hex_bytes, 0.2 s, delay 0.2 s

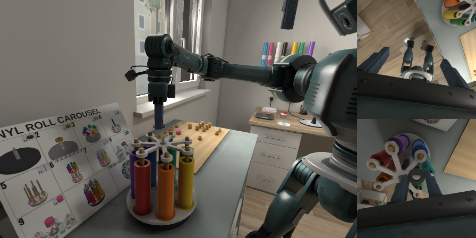R -51 171 526, 0 100 0, -2 0 100, 35. L 210 -77 311, 0 100 0, -32 0 95, 110. Base. Camera 426, 1 29 96, 100 -4 0

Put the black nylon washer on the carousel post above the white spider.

7D277C82E7FC8007A9C80800800800800800800000800800800
